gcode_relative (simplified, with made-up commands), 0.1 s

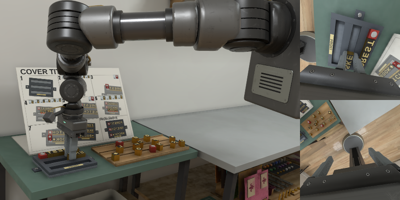R 317 8 451, 0 0 -100, 0 -100 0, 110. L 435 555 32, 0 0 -100, 95 31 0, 20. Camera -509 710 430, 90 -39 -21, -37 -92 10

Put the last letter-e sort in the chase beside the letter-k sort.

T2 G91 G1 X-0.3 Y-0.3 Z-0.4 A0.0 B0.0 C0.0 S29.9
